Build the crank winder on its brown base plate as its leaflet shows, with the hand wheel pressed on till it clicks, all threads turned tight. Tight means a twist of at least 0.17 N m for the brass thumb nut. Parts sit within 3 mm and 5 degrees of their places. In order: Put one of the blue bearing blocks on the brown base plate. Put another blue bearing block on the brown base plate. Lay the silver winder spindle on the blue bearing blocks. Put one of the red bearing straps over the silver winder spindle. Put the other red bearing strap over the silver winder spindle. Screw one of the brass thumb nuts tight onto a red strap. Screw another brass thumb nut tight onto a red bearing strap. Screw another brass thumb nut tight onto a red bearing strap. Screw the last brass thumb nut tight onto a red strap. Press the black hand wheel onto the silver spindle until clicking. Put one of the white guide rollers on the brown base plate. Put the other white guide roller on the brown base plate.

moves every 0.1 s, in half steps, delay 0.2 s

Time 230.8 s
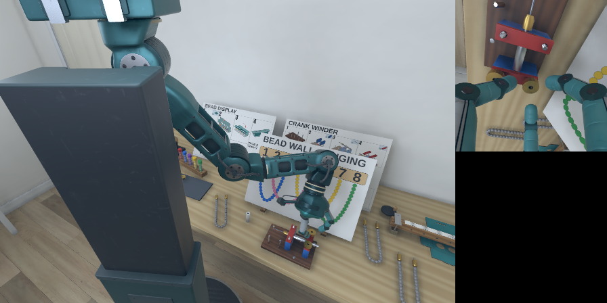C534 R565658371518598500566488574043t500470652i526515652m474515652e501599383

R452474505483466494500
R452480505482464491500
R453484504482456484500
R453484504481452478500
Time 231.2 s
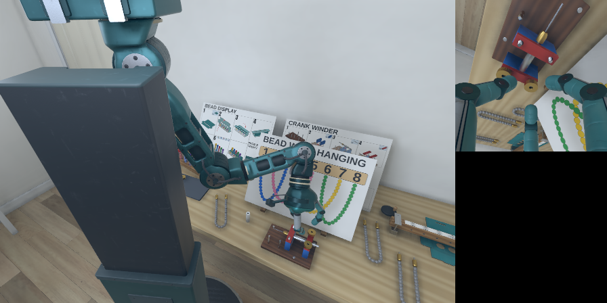C534 R558653372526597496547492588043t500470652i526515652m474515652e486606384

R454484502480450476500
R453484504475450475500
R453484504474450477500
R451484503474452477500
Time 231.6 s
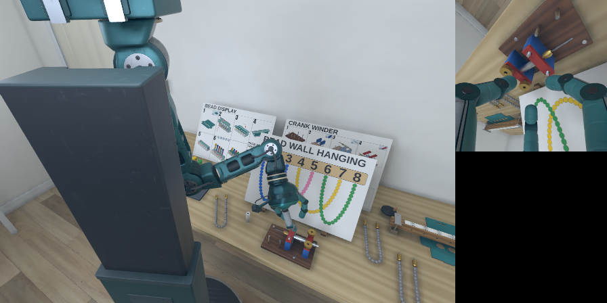C534 R548649372541591493514501599044t500470652i526515652m474515652e464612383

R451484503472454478500
R455484505475462480500
R462486504481470486500
R476490501487480490500
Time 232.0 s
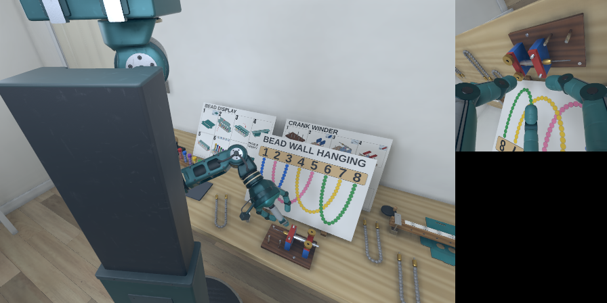C534 R539645373557582493481521596044t500470652i526515652m474515652e439612378

R490496501
hold
hold
hold
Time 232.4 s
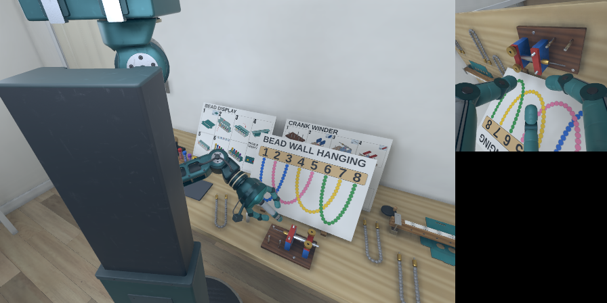C534 R533643374564577494469532589044t500470652i526515652m474515652e428608373

hold
B499500501
B491500508
B476500520
